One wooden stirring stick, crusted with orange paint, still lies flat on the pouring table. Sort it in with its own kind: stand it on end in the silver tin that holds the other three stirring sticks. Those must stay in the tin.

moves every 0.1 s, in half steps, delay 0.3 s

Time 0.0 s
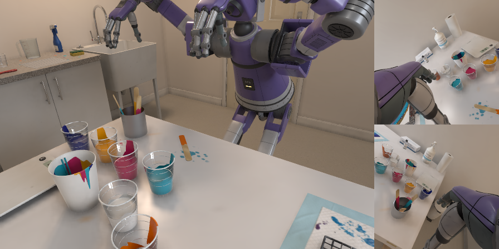C527 R447533481500600500438500421096t515488623i521606624m504606625r487607622e464502574 L513526399500600500562500579096t515512623i521394624m504394625r487393622e594513409

hold
Lm500502500
Li498500500m500519499r500511501
Li496500500m500544485r500542494
Li495500500m501555462r502563467
Lm502541456r503550448
Li498500500m502517469r503523456
Lm501504488r501504479
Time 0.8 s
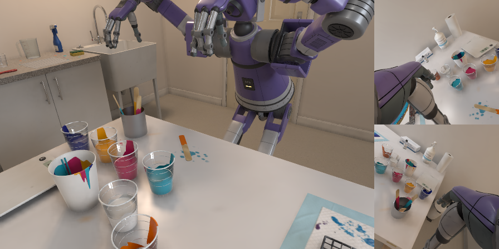C527 R447533481500600500438500421096t515488623i521606624m504606625r487607622e464502574 L513526399500600500562500579086t515512623i518395624m504428617r487423620e594513409

Lm500501494r500500492
Li500501500m500500496
L494502502500504500500t500494501i500506501
L486506503500512500500t500489501i500511501
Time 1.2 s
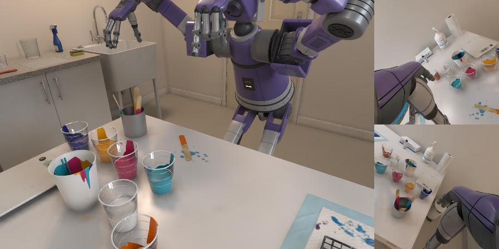C527 R447533481500600500438500421096t515488623i521606624m504606625r487607622e464502574 L513526399500600500562500579072t515512623i515395624m506456579r490461570e594513409

L480514505500520500500t500488501i500514498
L478524505500528500500t500489499i500514492
L478536505500534500500t500489493i500514484
L476546505500536500500t500488485i501511485
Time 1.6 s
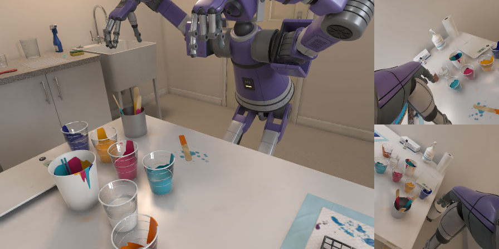C527 R447533481500600500438500421096t515488623i521606624m504606625r487607622e464502574 L511526399500600500566500575059t515504624i515404625m506456575r490460567e594513409

L476556505500536500500t500490484i501510491
L478564505500536502500t501491489i501510498
L478576505500538502500t501488495i500505500e511542488
L480584505500536500500t501492499i500502500e505548488
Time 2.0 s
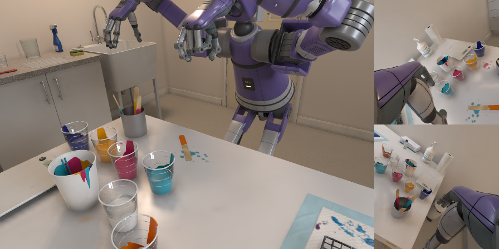C527 R447533481500600500438500421096t515488623i521606624m504606625r487607622e464502574 L506535401501600500583500556034t516488614i516423609m506456575r490460567e593519407

L482592505500536500500t500496499i501506498m500500498r500499498e503556488
L482598503500534500500t500502500i500502500m500500499r500500499e506554490
L486604503500524500500t500500499
L488604503500512500500i500501500
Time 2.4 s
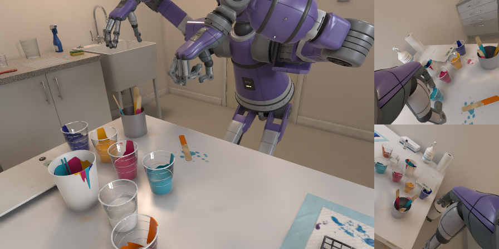C527 R447533481500600500438500421096t515488623i521606624m504606625r487607622e464501574 L502551402500600500595500532019t517477607i517430608m506456575r490460566e594529404

L490602502t501491498i502508497m500500498r500500498
L492594502t500498500i500499500m500500501r500500501
L496584502m500500501r500500501e506534500
L498570500e506526500
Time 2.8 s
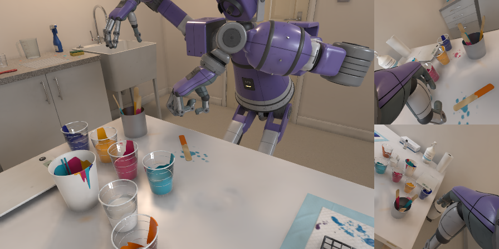C527 R447533481500600500438500421096t515488623i521606624m504606625r487607622e464502574 L499574402501600500599500517017t517477606i517433607m506456574r490460566e595540402

L500554500e504520500
L500540500
L500522500
L500510500
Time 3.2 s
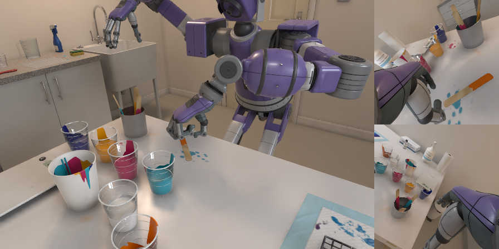C527 R447533481500600500438500421096t515488623i521606624m504606625r487607622e464502574 L498591403501600500599499517016t517475606i517431608m506456574r490460566e596548402

hold
hold
hold
L498498500
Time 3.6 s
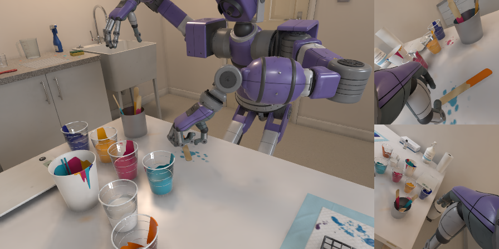C527 R447533481500600500438500421096t515488623i521606624m504606625r487607622e465502574 L498595403500600500599500517016t517475606i517431608m506456574r490460566e596551402

L496498500
hold
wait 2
L500516500
L500530502
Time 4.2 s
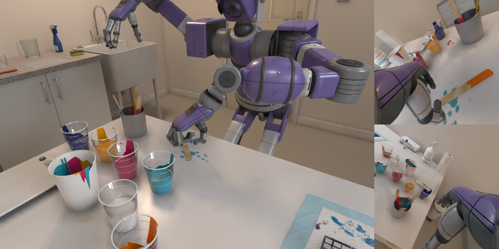C527 R447533481500600500438500421096t515488623i521606624m504606625r487607622e465502574 L497595403500600500599500517016t517475606i517431608m506456574r490460566e596551402

L500534502
L500532500
L500526500
L500522500
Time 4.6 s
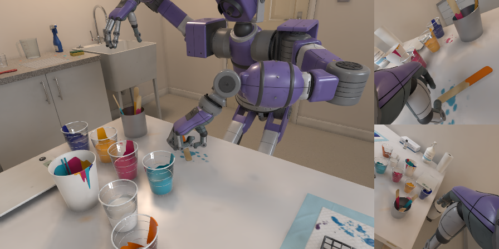C527 R447533481500600500438500421096t515488623i521606624m504606625r487607622e465502574 L497599403500600500599500517016t517475606i517431608m506456574r490460566e596552402

L500518500
L500514500
hold
hold
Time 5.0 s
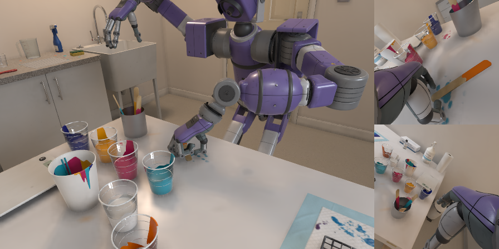C527 R447533481500600500438500421096t515488623i521606624m504606625r487607622e465502574 L497604403500600500599500517016t517475606i517431608m506456574r490460566e596555402

L500504500t501498500i500502500
Lt501496500i500505500
L500504500
Lt500497501i500504501
Li500504501
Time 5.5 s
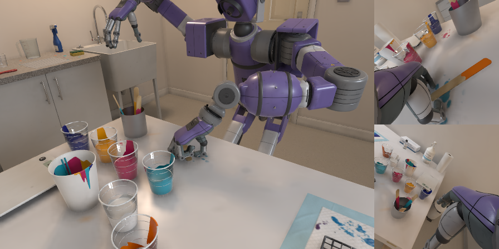C527 R447533481500600500438500421096t515488623i521606624m504606625r487607622e465502574 L497605403500600500599500517015t517474606i517432607m506456574r490460566e596556402

Lt500498500i500504501
Lt500497500i500505501
Lt500497500i500505501
L502506500t500497500i500505500
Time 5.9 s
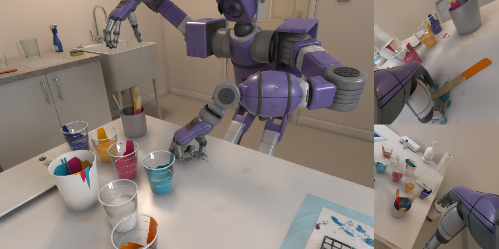C527 R447533481500600500438500421096t515488623i521606624m504606625r487607622e465502574 L497605403500600500599500517008t517470607i518438607m506456574r490460566e596556402

Lt500499499i500502499
Lt501495497i501505497m500500498r500499498
Lt501492495i501507495m500500497r500500497
Lt501492496i502508496m500500497r500500497
Lm500500497r500500497
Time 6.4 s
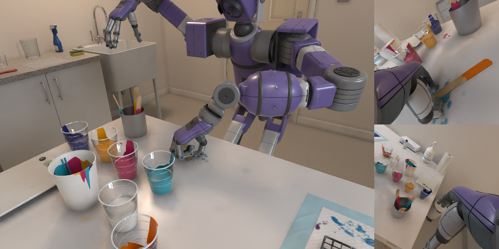C527 R447533481500600500438500421096t515488623i521606624m504606625r487607622e465502574 L497605403500600500599500517006t517469607i518440608m506456574r490460566e596556402

Lm500500497r500500497
Lm500500497r500500497
hold
Lm500500497r500499497
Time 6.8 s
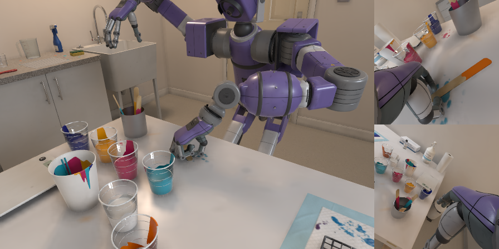C527 R447533481500600500438500421096t515488623i521606624m504606625r487607622e465502574 L497605403500600500599500517005t518468606i519440608m506456571r490460563e596556402

L500504500
L500496502m500500497r500499498
L500484502
L498464502m500499498r500499498
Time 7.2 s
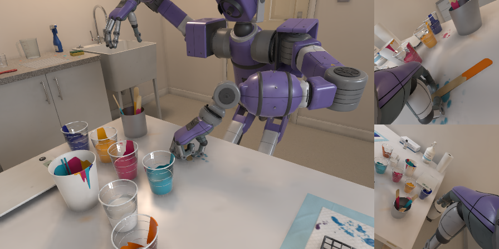C527 R447533481500600500438500421096t515488623i521606624m504606625r487607622e465502574 L497605403500600500599500517005t518468606i519440608m506456567r490459558e596556402

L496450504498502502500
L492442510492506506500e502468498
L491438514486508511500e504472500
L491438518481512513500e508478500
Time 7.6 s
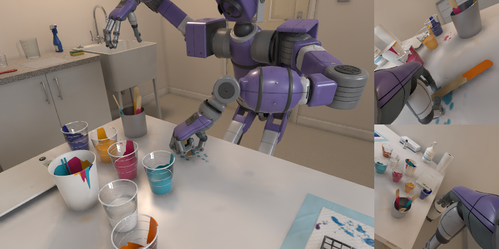C527 R447533481500600500438500421096t515488623i521606624m504606625r487607622e465502574 L497600403500600499599500517005t518468607i519440608m506456564r490458556e596555402

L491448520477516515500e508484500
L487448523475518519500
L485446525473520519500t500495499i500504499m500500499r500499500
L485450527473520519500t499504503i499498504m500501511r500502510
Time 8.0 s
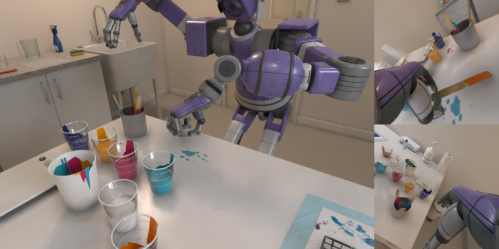C527 R447533481500600500438500421096t515488623i521606624m504606625r487607622e464501574 L495588406492599488599509509001t518465605i520443606m506455564r490458556e596549402

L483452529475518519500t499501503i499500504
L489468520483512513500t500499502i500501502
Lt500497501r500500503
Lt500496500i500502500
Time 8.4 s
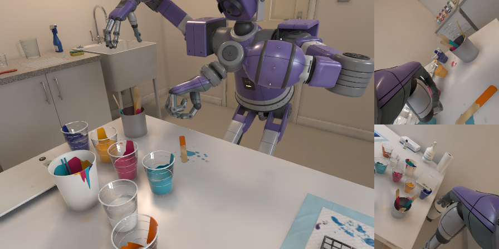C527 R447533481500600500438500421096t515488623i521606624m504606625r487607622e464501574 L491576411475592471597524491000t518462605i519447607m506457569r490459561e598547402

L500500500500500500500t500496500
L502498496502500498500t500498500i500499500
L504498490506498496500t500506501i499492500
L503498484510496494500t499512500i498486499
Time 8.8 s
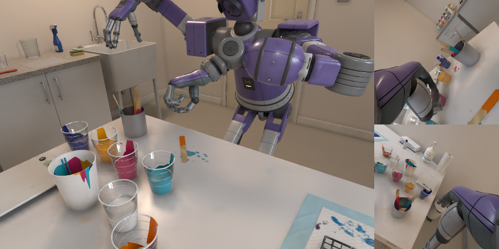C527 R447533481500600500438500421096t515488623i521606624m504606625r487607622e464501574 L490573412470590467595527486000t518460607i519448608m506456574r490460566e598546402

L503500482512496492500t499515500i498486499
L503504482513496487500t500510500
L503510480517494485500t500505500
L503516480519494485500t500501499
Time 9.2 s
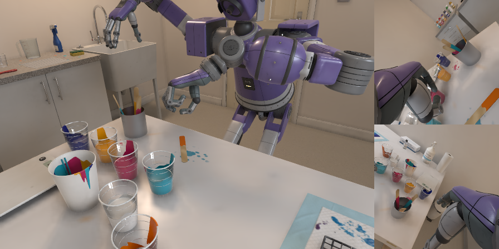C527 R447533481500600500438500421096t515488623i521606624m504606625r487607622e464501574 L491573410474592471597524489006t517467607i518437608m506456574r490460566e598546402

L503522478519494485500
L505526478517494485500
L503530480519494485500
L503534482517494485500
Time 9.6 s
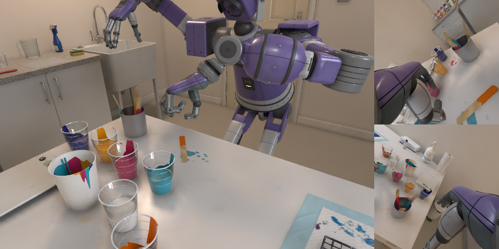C527 R447533481500600500438500421096t515488623i521606624m504606625r487607622e464501574 L492576406485597483599514496016t517475607i517431607m506456574r490460566e596545402

L503536484515494487500
L503538486512494490500
L501542488e496508500
L502542490502500498500e500510500
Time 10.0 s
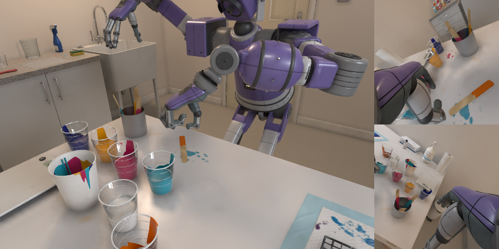C527 R447533481500600500438500421096t515488623i521606624m504606625r487607622e464501574 L493583402496600496600504501016t517474606i517431607m506456574r490460566e593546402

L502534494
L502528498
L502522498
L500514500
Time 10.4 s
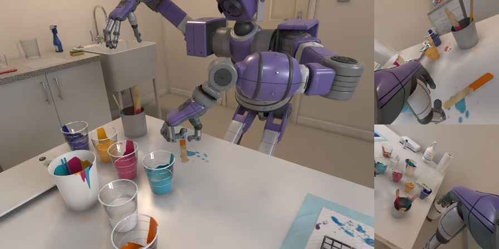C527 R447533481500600500438500421096t515488623i521606624m504606625r487607622e464501574 L494591400500600500600500503016t517474606i517431607m506456574r490460566e591549402

L500506500
hold
hold
L500502500
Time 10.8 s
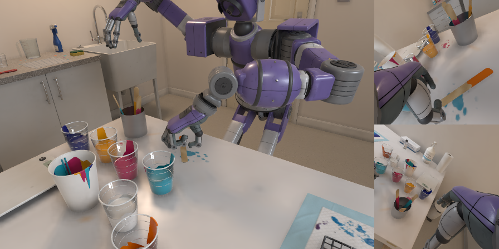C527 R447533481500600500438500421096t515488623i521606624m504606625r487607622e464501574 L494595400500600500600500503016t517474606i517431607m506456574r490460566e592551402

L500512504500496500500
L502526508500492500500
L502532508
L502534504
L500530502
L500524500
